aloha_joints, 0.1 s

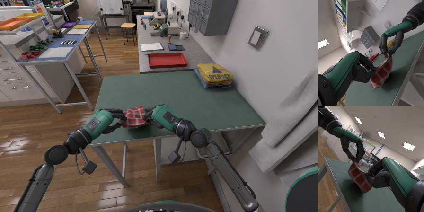R joints -13 17 -17 126 51 -32 -38, 413 -12 1006, 51 48 -71, 51 50 70, 0, tips 16 43 123, 22 55 125, 4 53 124, -13 49 122, -28 51 109. L joints -17 23 -5 127 68 -35 -46, 415 90 1010, 50 -47 -73, -53 49 -69, 0, tips 15 -42 122, 20 -57 124, 4 -56 124, -13 -53 122, -28 -55 109. Torso joints 364. Base. Head -8 45. Camera 91 -10 1423, 68 -10 -72, -14 -99 0
[-0.294, 0.396, -0.080, 2.221, 1.183, -0.615, -0.801, 0.00, 0.015, -0.042, 0.122, 0.020, -0.057, 0.124, 0.004, -0.056, 0.124, -0.013, -0.053, 0.122, -0.028, -0.055, 0.109, -0.222, 0.292, -0.298, 2.191, 0.886, -0.550, -0.658, 0.00, 0.016, 0.043, 0.123, 0.022, 0.055, 0.125, 0.004, 0.053, 0.124, -0.013, 0.049, 0.122, -0.028, 0.051, 0.109, 0.364, 0.000, 0.000, 0.000, -0.140, 0.785]

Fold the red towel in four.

[-0.250, 0.379, -0.087, 2.233, 1.083, -0.662, -0.703, 0.00, 0.018, -0.063, 0.112, 0.021, -0.044, 0.119, 0.004, -0.050, 0.121, -0.013, -0.053, 0.122, -0.028, -0.055, 0.109, -0.202, 0.230, -0.276, 2.215, 0.761, -0.648, -0.574, 0.00, 0.019, 0.066, 0.112, 0.020, 0.040, 0.119, 0.004, 0.049, 0.122, -0.013, 0.049, 0.122, -0.028, 0.051, 0.109, 0.364, 0.000, 0.000, 0.000, -0.140, 0.785]
